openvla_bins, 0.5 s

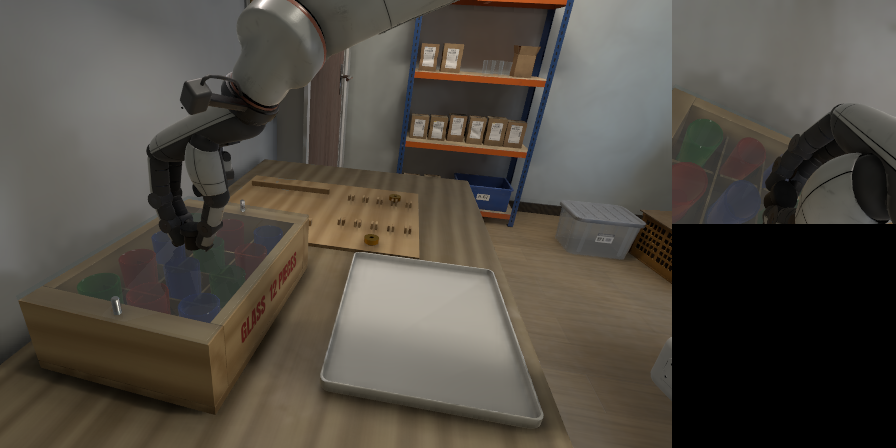R -192 12 543, -8 90 43, -86 -28 42, 13, tips 22 50 176, 34 85 178, 9 84 178, -14 61 80, -31 59 72. Base. Camera 376, 6 -90 -42

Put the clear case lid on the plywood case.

128 130 129 128 128 128 39 126 101 138 131 146 134 129 143 134 128 128 128 128 128 128 128 128 128
